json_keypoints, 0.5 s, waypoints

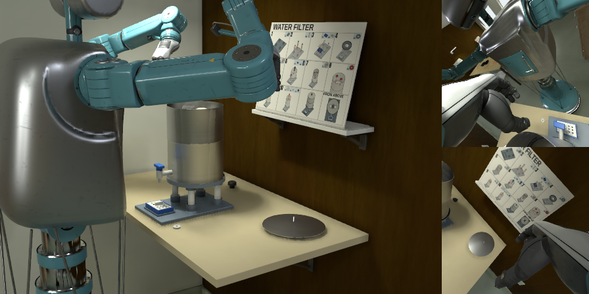R 483 -220 461, -1 0 -100, 99 14 -1, 58, tips 15 -3 125, 15 96 126, 6 44 75. L 390 188 438, 0 0 -100, 68 73 0, 47, tips 16 -16 124, 24 -78 125, 6 -78 125. Base. Camera -333 -1284 618, 53 82 -23, 84 -54 1
{"right": {"points": [484.1, -219.6, 580.6, 444.7, -225.6, 460.9, 522.2, -214.2, 460.4], "thumb": [15.2, -3.4, 124.8], "index": [15.2, 96.1, 125.5], "middle": [5.9, 43.9, 74.6]}, "left": {"points": [390.5, 187.9, 557.6, 413.0, 212.2, 437.5, 367.3, 163.4, 437.7], "thumb": [15.7, -15.9, 124.4], "index": [23.8, -77.5, 124.9], "middle": [6.0, -78.1, 124.8]}, "base": [0.0, 0.0, 0.000]}

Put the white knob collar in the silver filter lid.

{"right": {"points": [457.5, -154.9, 483.8, 433.3, -156.9, 363.9, 480.7, -153.9, 363.7], "thumb": [16.3, 15.9, 106.9], "index": [16.3, 72.0, 107.3], "middle": [6.1, 43.7, 75.3]}, "left": {"points": [395.3, 259.2, 557.8, 408.0, 289.6, 437.7, 382.3, 228.2, 437.9], "thumb": [16.2, -15.7, 124.3], "index": [23.8, -77.3, 124.9], "middle": [5.8, -78.6, 124.7]}, "base": [0.1, 0.2, 0.000]}
